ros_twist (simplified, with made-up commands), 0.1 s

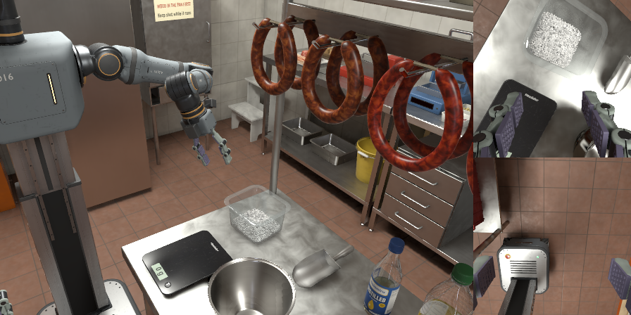R 642 -215 240, 0 0 -100, 0 -100 0, 106. L 407 395 279, 17 33 -93, 80 51 33, 60. Camera 1192 -67 823, -71 48 -51, 55 83 2

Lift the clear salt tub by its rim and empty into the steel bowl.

right_twist: {linear: {x: 0.000, y: 0.000, z: 0.000}, angular: {x: 0.00, y: 0.00, z: 0.00}}
right_gripper: {position: 0.106}
left_twist: {linear: {x: -0.016, y: 0.077, z: -0.037}, angular: {x: 0.64, y: 0.00, z: -0.31}}
left_gripper: {position: 0.060}
